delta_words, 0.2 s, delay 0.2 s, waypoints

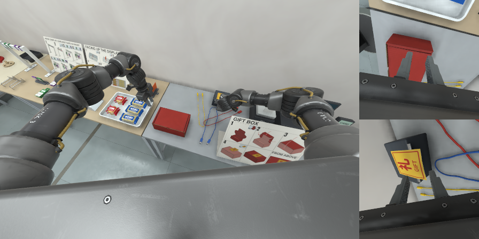R 298 688 564, 19 74 64, -24 67 -70, 41. L -191 612 501, 14 99 -1, 31 -3 95, 29. Base. Camera 796, 0 86 52, 100 0 0

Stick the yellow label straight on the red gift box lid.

R right 18 down 22 away 14 ccw 1 tipleft 2 L away 1 tipaway 0 B500500500
